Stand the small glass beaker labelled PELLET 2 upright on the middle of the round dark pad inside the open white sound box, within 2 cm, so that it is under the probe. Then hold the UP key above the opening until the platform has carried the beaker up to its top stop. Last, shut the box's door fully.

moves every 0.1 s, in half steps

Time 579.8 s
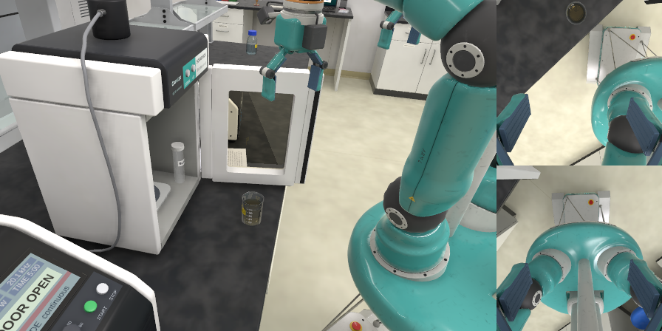C533 R589545450500600500583500555096e654515444 L524557399500600500584500555096e567519346

R500498500 L500498500
L500500500501498502500
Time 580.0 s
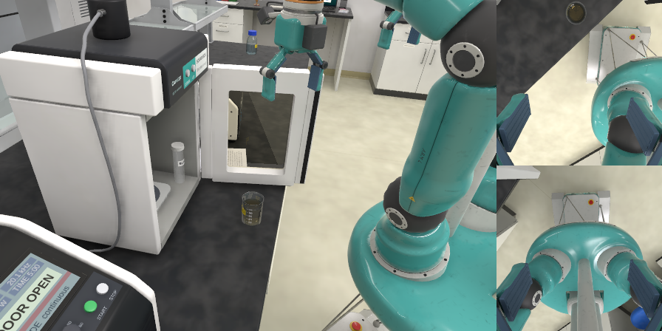C533 R589545450500600500583500555096e654515444 L524557399500600500583500555096e567519346

L499504503501496502500
L498512505501492506500
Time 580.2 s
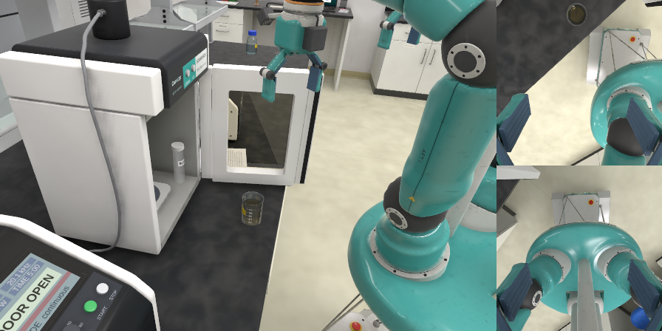C533 R589545450500600500583500555096e654515444 L524558400499600500582501557096e567519345

L496520509502486508500
L494526515504482512500
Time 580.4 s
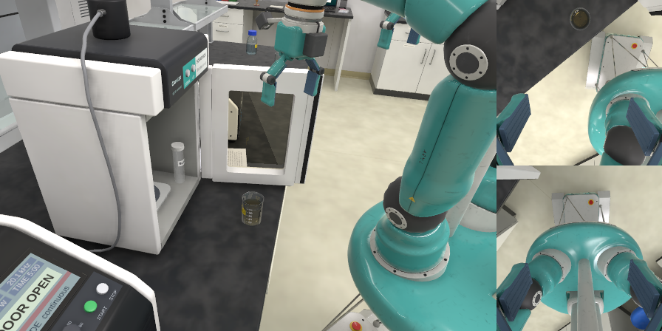C533 R589545450500600500583500555096e654515444 L523560400496600501580503560096e568519345

L493536520506478515500
L494542522508474519500
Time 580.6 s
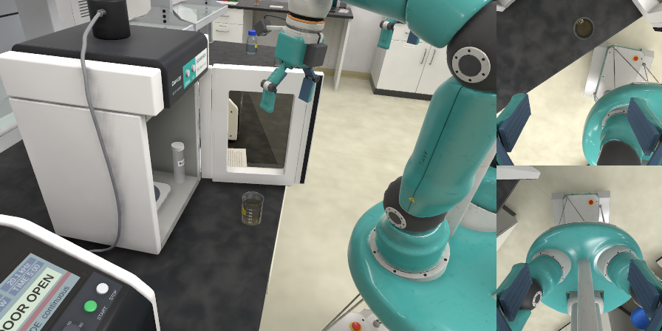C533 R589545450500600500583500555096e654515444 L522565403489599502573506568096e568520343

L491544521508470519500
L491544521506470519500
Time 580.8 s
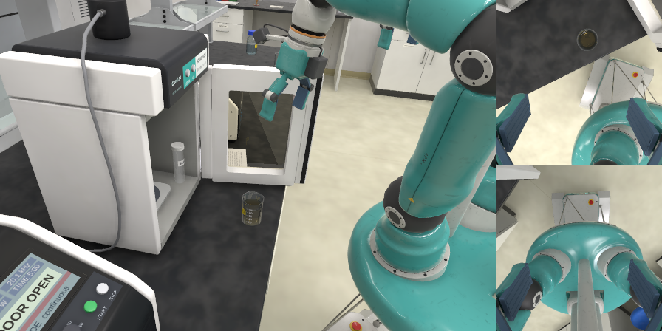C533 R589545450500600500583500555096e654515444 L521570405481598503564509577096e569520342

L492544523506470519500
L492546523506470519500
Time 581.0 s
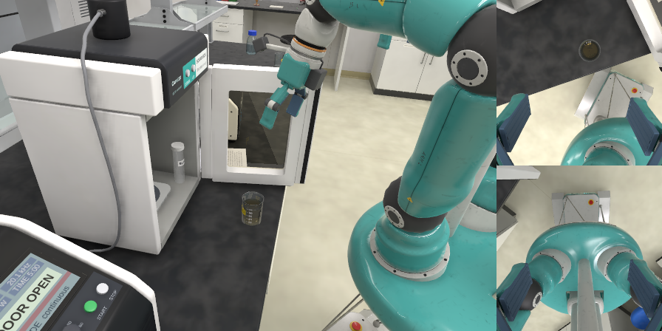C533 R589545450500600500583500555096e654515444 L520574407476597503556512582096e568520342

L491546521506470519500
L494546522506472519500
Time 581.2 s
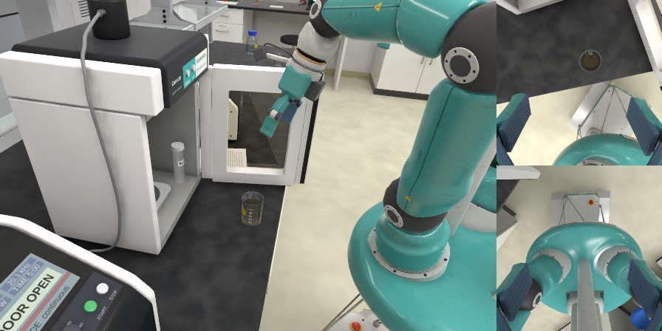C533 R589545450500600500583500555096e654515444 L519581410466594501543514589096e567520343

L495548521508470519500
L498552517508470519500
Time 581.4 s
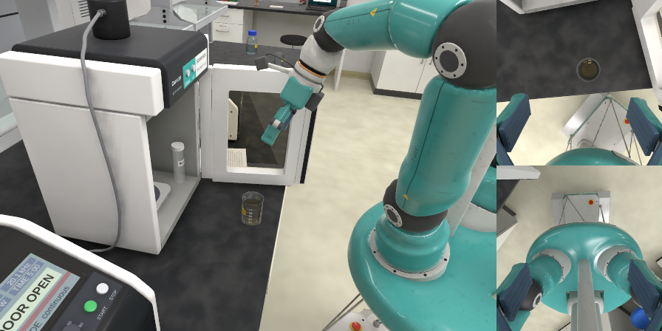C533 R589545450500600500583500555096e654515444 L519587413460592499532514594096e565520345

L503554514508470519500
L507556512508470519500
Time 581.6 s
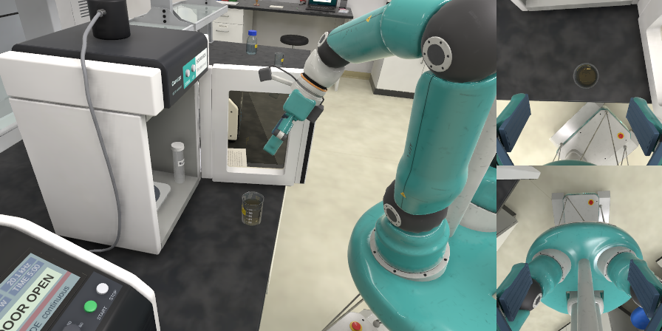C533 R589545450500600500583500555096e654515444 L519593414454589497520514597096e563519349

L508558511506470519500
L510560510506470519500
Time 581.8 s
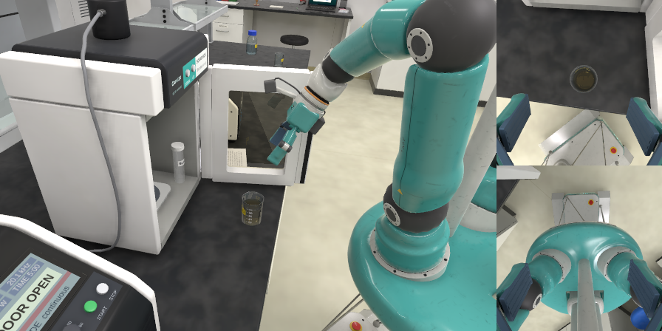C533 R589545450500600500583500555096e654515444 L520600415448585493508513599096e560518354

L510562510508470519500
L510562510508470519500
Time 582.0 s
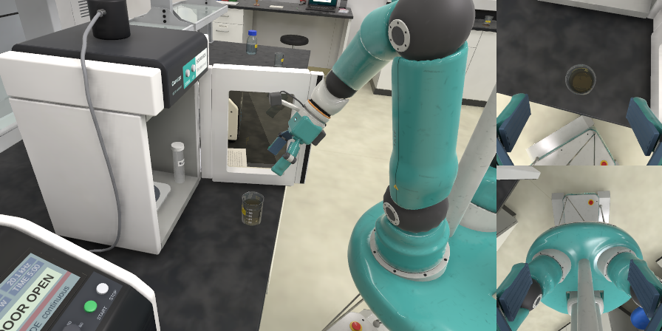C533 R589545450500600500583500555096e654515444 L521607417443581489496511599096e558517362

L510560510508470519500
L510558510508472519500
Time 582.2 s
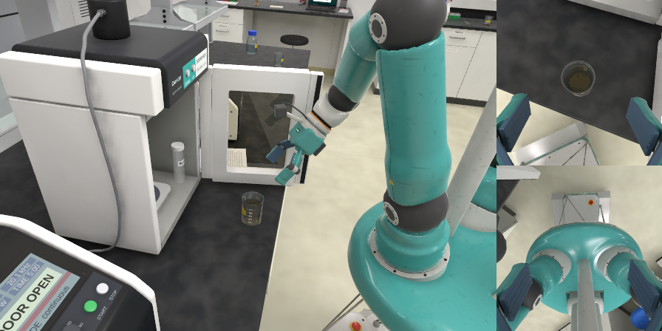C533 R589545450500600500583500555096e654515444 L522614418439577484485508599096e555518373

L511556508508472519500
L510550506507474517500
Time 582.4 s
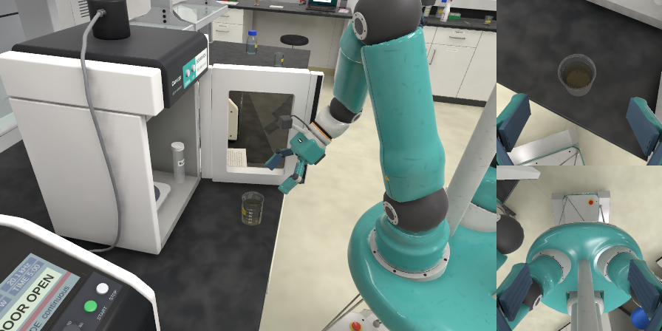C533 R589545450500600500583500555096e654515444 L523620419435573480475504597096e552519384

L507540505505480513500
L505528504503486510500
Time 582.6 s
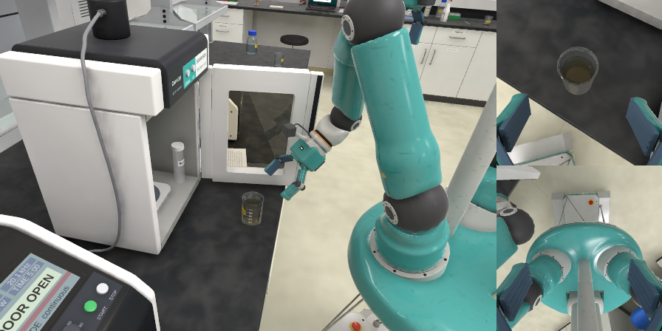C533 R589545450500600500583500555096e654515444 L524624419433571476468502595096e551522394

L504516503503490505500
L503508501
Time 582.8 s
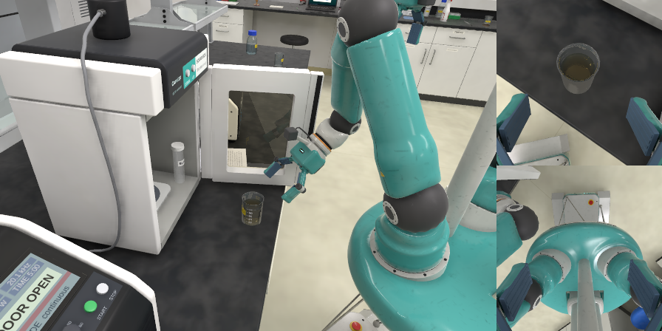C533 R589545450500600500583500555096e654515444 L524626420433570475466500594096e551524398

L502502499500498500500
hold
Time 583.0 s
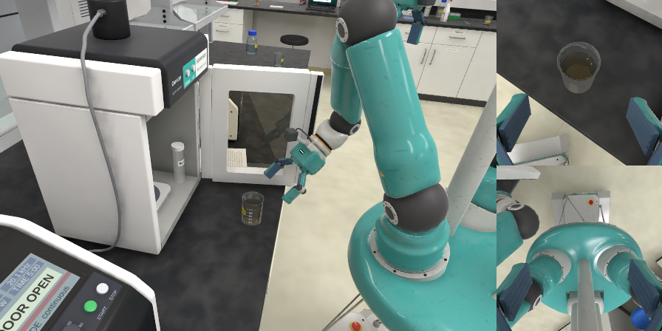C533 R589545450500600500583500555096e654515444 L524626419433570474465500594096e550524399

hold
hold
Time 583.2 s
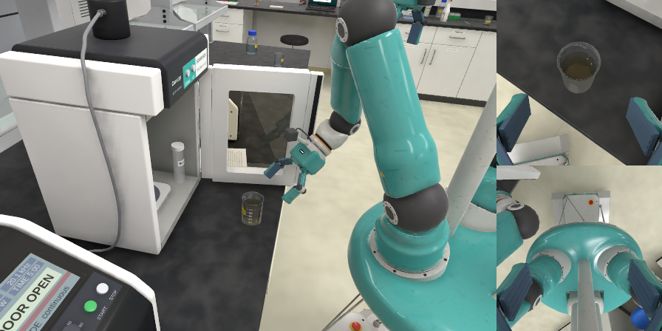C533 R589545450500600500583500555096e654515444 L524626420433570474465500594096e550524399

hold
L502496499
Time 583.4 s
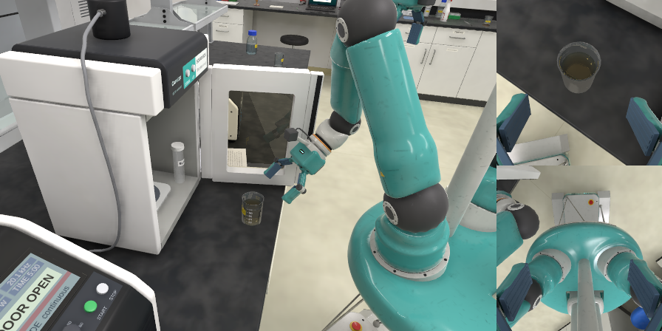C533 R589545450500600500583500555096e654515444 L524626420433570474465500594096e550524399

hold
L500496500
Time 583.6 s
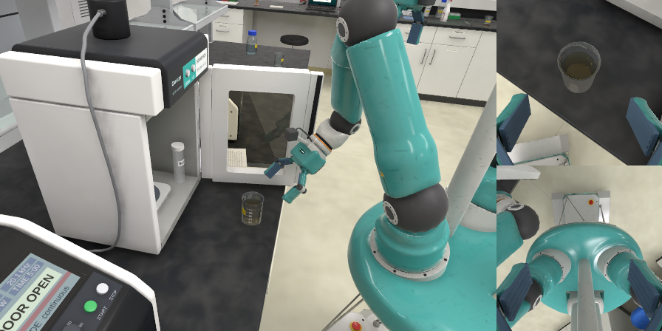C533 R589545450500600500583500555096e654515444 L524626420433570474465500594096e551524399

hold
hold
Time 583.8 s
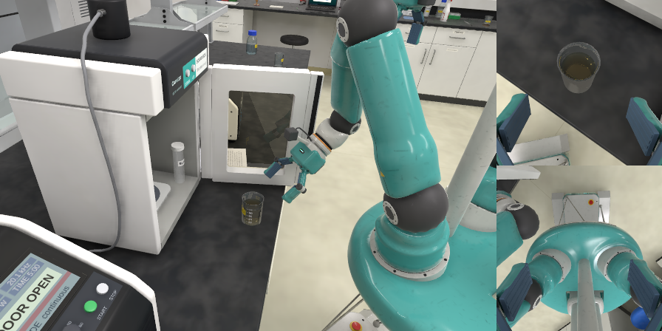C533 R589545450500600500583500555096e654515444 L524626420433570474465500594096e550524399

L499498498
L496502497
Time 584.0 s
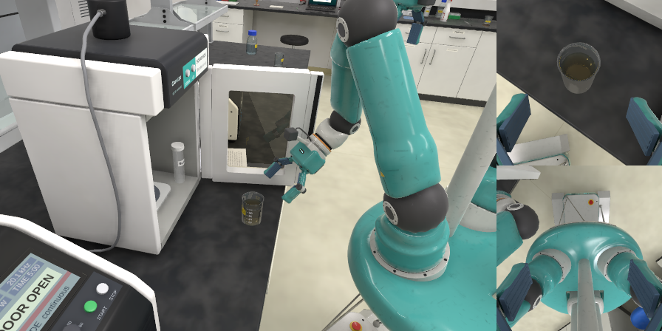C533 R589545450500600500583500555096e654515444 L524626419433570474465500594096e550524399

L490508494
L481516490
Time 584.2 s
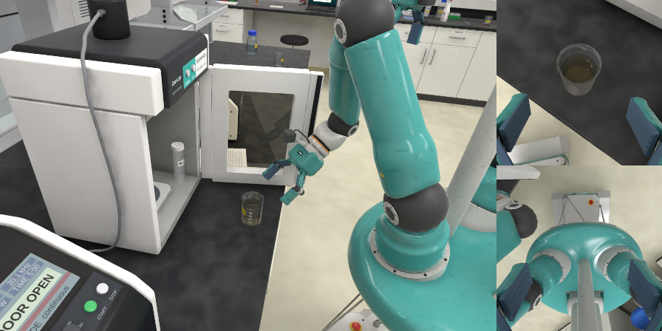C533 R589545450500600500583500555096e654515444 L522627419433570474465500594096e550524399

L472524486501500502480
L464532483
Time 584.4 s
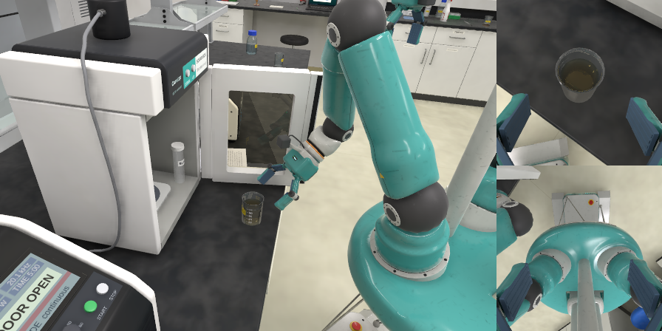C533 R589545450500600500583500555096e654515444 L519631417433569475465500594094e547526400

L458534482
L461532483
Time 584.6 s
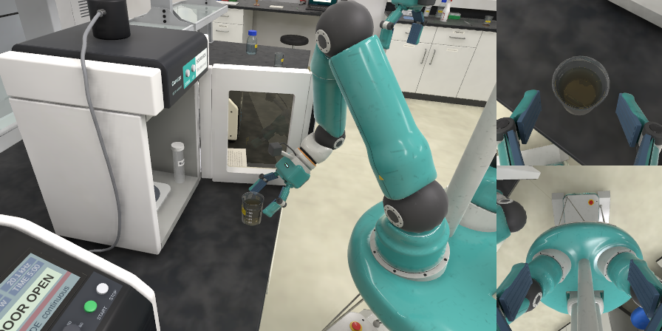C533 R589545450500600500583500555096e654515444 L514635415433569474464500593076e543529401

L467528486
L478518489
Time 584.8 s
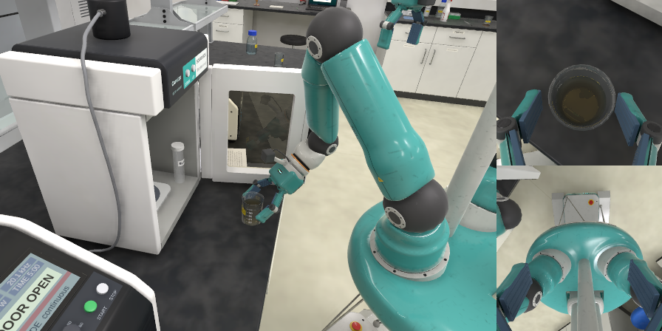C533 R589545450500600500583500555096e654515444 L511638414433569474464500593076e539531402

L487510493
hold
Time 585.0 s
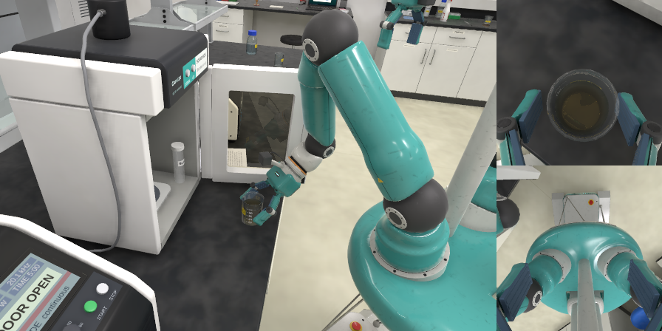C533 R589545450500600500583500555096e654515444 L510639413433569475465500594076e537532402

hold
L500498500
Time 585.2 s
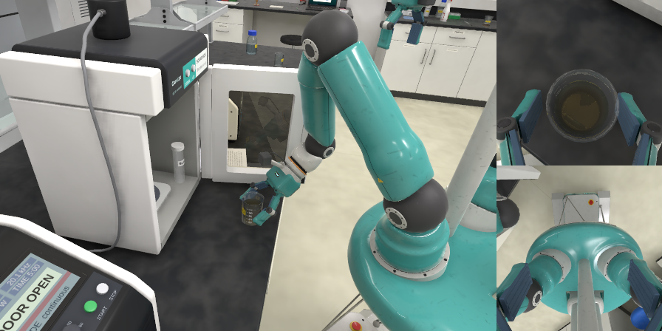C533 R589545450500600500583500555096e654515444 L510639413432569475465500594076e537532402

L500498500500500500467
hold
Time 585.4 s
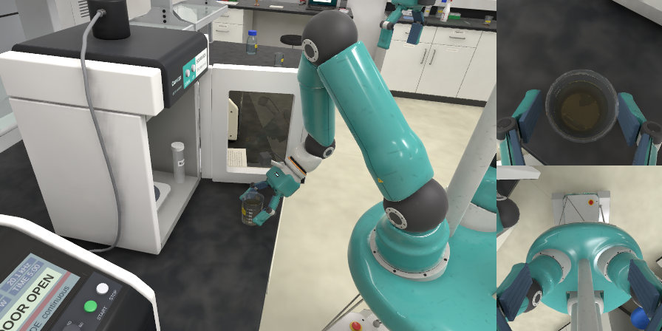C533 R589545450500600500583500555096e654515444 L510639413432569475465500594076e537532402

hold
hold
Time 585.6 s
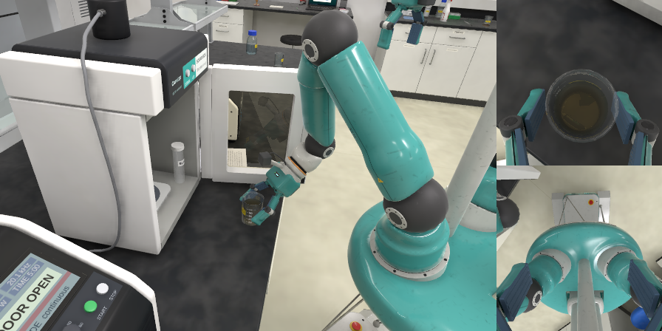C533 R589545450500600500583500555096e654515444 L510639413432569475465500594064e537532402

hold
hold
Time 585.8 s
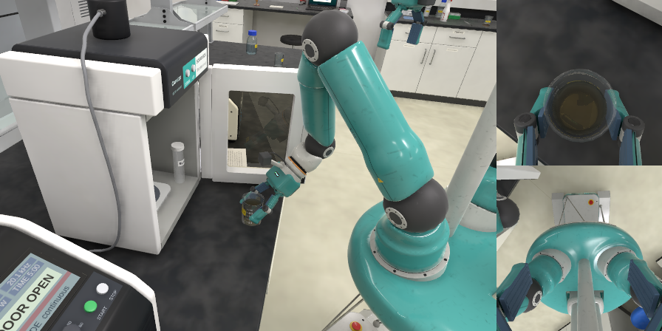C533 R589545450500600500583500555096e654515444 L510639413432569475465500594052e537532402

hold
hold
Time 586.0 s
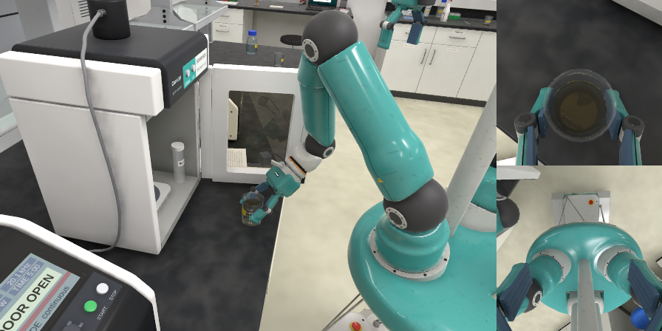C533 R589545450500600500583500555096e654515444 L510639413432569475465500594052e537532402

hold
hold
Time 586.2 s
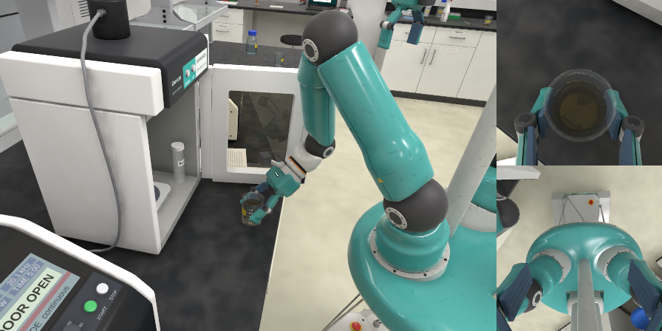C533 R589545450500600500583500555096e654515444 L510639413432569475465500594052e537532402

hold
hold
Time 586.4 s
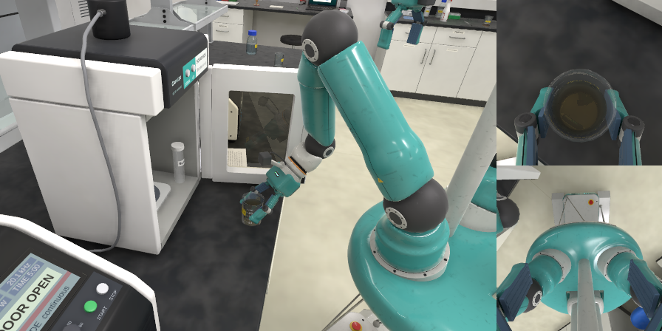C533 R589545450500600500583500555096e654515444 L510639413432569475465500594052e537532402

L499492498
L497486499
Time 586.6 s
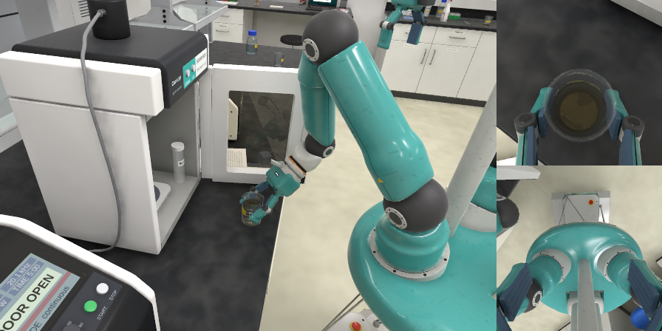C533 R589545450500600500583500555096e654515444 L510638413433569475465500594052e537532401

L487478500500504500500
L473472501500508500500
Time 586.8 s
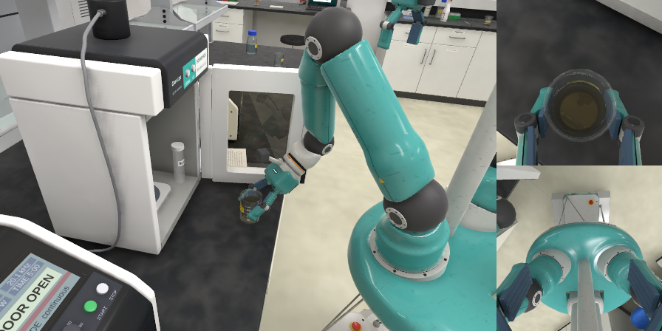C533 R589545450500600500583500555096e654515444 L508637413432569475466500594052e538531399

L455466502500512500500
L440464503500518500500
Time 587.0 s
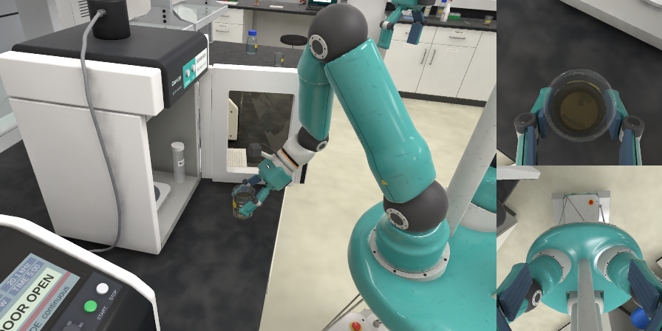C533 R589545450500600500583500555096e654515444 L504633414432570478470500595052e538529394

L427466503501522502500
L421468504501524502500
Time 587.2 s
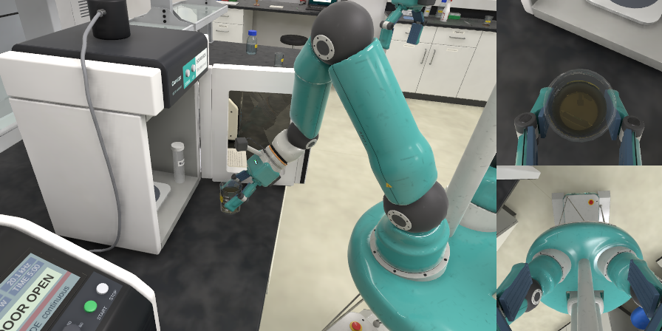C533 R589545450500600500583500555096e654515444 L494629414429569486480500598052e538527387

L419468505500526500500
L421470504500524500500
